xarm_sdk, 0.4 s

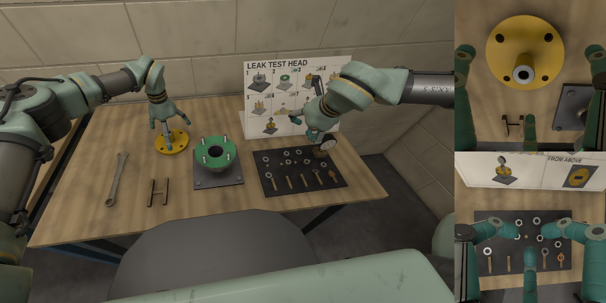R 476 -320 997, 47 -11 -88, -46 -88 -14, 32, tips 0 -24 133, 21 12 133, -21 12 133. L 619 139 894, -1 0 -100, 52 -85 0, 142, tips 0 83 147, 71 -41 146, -71 -41 147. Base. Head -8 52. Camera 101 -12 1392, 61 -9 -79, -14 -99 0
right.set_servo_cartesian([476.1, -320.1, 997.2, -171.0, -27.5, -32.0])
right.set_gripper_position(191)
right.move_thumb(0.0, -24.4, 132.6)
right.move_index(20.6, 11.8, 132.7)
right.move_middle(-20.6, 11.8, 132.7)
left.set_servo_cartesian([619.0, 139.3, 893.7, -179.8, 0.3, 31.5])
left.set_gripper_position(850)
left.move_thumb(0.0, 82.5, 146.7)
left.move_index(71.4, -41.0, 146.4)
left.move_middle(-71.1, -41.2, 146.6)
base.move(0.0, 0.0, 0.0)
head.move(-8.2, 51.6)

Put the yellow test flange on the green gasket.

right.set_servo_cartesian([475.9, -320.1, 997.3, -171.1, -27.5, -32.0])
right.set_gripper_position(193)
right.move_thumb(0.0, -24.4, 132.1)
right.move_index(21.0, 11.5, 132.3)
right.move_middle(-21.0, 11.5, 132.3)
left.set_servo_cartesian([626.7, 148.0, 839.4, -179.9, 0.1, 31.6])
left.move_thumb(0.0, 82.4, 146.7)
left.move_index(71.3, -40.8, 146.5)
left.move_middle(-71.1, -41.0, 146.7)
base.move(0.1, 0.2, 0.0)
